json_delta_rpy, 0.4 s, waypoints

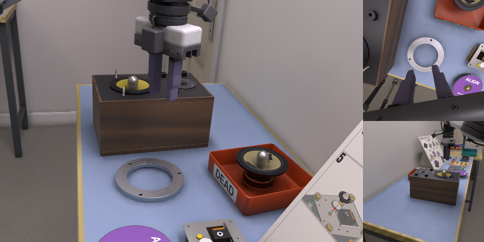R 612 -220 185, 0 0 -100, 31 -95 0, 31. Base. Camera 303 -763 433, 49 75 -44, 86 -51 8

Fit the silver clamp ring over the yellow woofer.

{"arm": {"position": {"x": -6.4, "y": -60.7, "z": -63.1}, "rotation": {"roll": -0.3, "pitch": -0.2, "yaw": -2.0}}}
